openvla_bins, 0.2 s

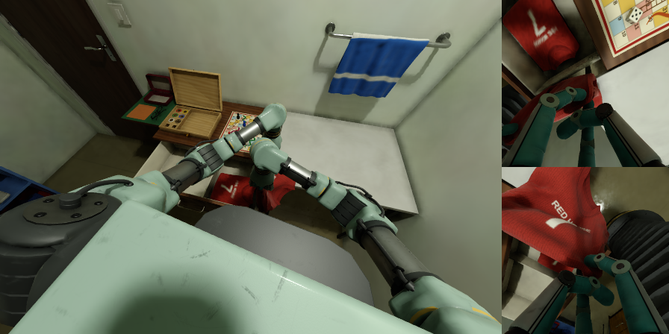R 45 75 691, 2 48 88, -24 85 -46, 16, tips 0 29 102, 10 1 144, -10 0 144. L 83 -47 774, 0 55 83, 25 -81 53, 16, tips 0 -28 101, 9 -2 144, -10 0 143. Base. Head 22 56. Camera 912, 0 -56 -83

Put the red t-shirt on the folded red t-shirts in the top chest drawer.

125 129 131 128 128 128 2 128 128 128 128 128 128 128 128 128 125 129 131 128 128 128 1 128 128 128 128 128 128 128 128 128 128 128 128 128 128
